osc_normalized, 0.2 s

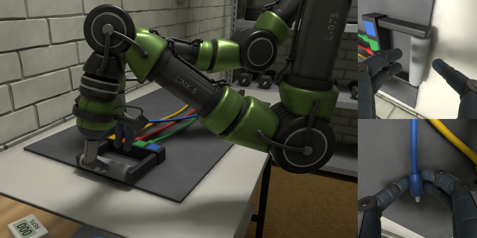R 569 138 38, 0 0 -100, -73 69 0, 17, tips 0 -19 145, 12 13 147, -12 16 147. L 401 348 71, 18 -40 -90, 0 91 -41, 43, tips 0 30 145, 12 -29 146, -12 -29 146. Base. Camera 34 751 349, 45 -81 -36, -87 -49 1

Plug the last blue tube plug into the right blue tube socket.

[-0.153, 0.012, 0.131, 0.013, 0.030, 0.221, 1.00, 0.000, 0.145, -0.073, 0.000, -0.073, -0.046, 0.000, -0.121, -0.048, 0.000, 0.000, 0.000, 0.000, 0.000, 0.000, 0.31, 0.000, 0.000, 0.000, 0.000, 0.000, 0.000, 0.000, 0.000, 0.000, 0.000, 0.000, 0.000]
